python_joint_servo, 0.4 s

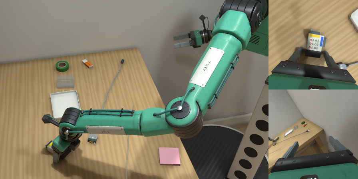R joints -32 -2 -17 124 34 -28 151, 404 -34 95, 80 52 -29, 44 -85 -30, 110. L joints -11 66 0 71 76 -58 160, 443 743 19, 26 0 -97, 0 -100 0, 80. Torso joints 745. Camera -170 1306 1093, 37 -63 -68, -83 -55 6
right.servo_j([-0.558, -0.038, -0.294, 2.158, 0.588, -0.493, 2.641])
right.gripper.move(0.110)
left.servo_j([-0.185, 1.156, -0.007, 1.242, 1.333, -1.008, 2.785])
left.gripper.move(0.080)
torso.move(0.745)

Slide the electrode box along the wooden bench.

right.servo_j([-0.558, -0.037, -0.294, 2.157, 0.589, -0.493, 2.641])
left.servo_j([-0.184, 1.151, -0.009, 1.243, 1.324, -1.000, 2.787])
